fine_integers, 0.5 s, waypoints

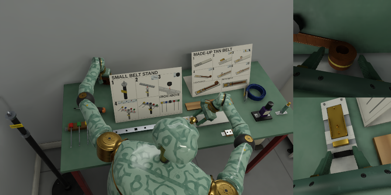R 566 -54 29, -33 47 -82, 81 58 0, 52. L 599 613 44, 29 10 -95, -31 95 0, 86. Base. Camera -253 -62 1188, 57 24 -79, 42 -91 3
56602,-5424,2926,-11795,-22905,-3770,5229,59905,61331,4433,-4426,27998,763,8623,0,0,0

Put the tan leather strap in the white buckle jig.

53830,-5939,9178,-12567,-21915,-4472,5229,59950,61363,3113,-4427,27978,780,4622,-16,-23,-7
